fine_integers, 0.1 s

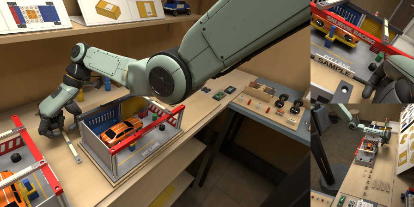R 583 -273 855, -8 10 -99, 78 62 0, 12, tips 22 35 129, 23 78 131, 8 52 90, -14 48 79. Base. Camera 326 148 1292, -6 -82 -57, -100 2 8
58258,-27347,85501,-13127,-27245,-797,1151,2231,3461,12862,2324,7798,13054,815,5247,8978,-1374,4826,7921,0,0,0

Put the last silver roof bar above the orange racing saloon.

58269,-27363,83682,-13118,-27249,-795,1175,2235,3404,12841,2324,7853,13046,813,5255,8996,-1375,4817,7863,-1,6,4
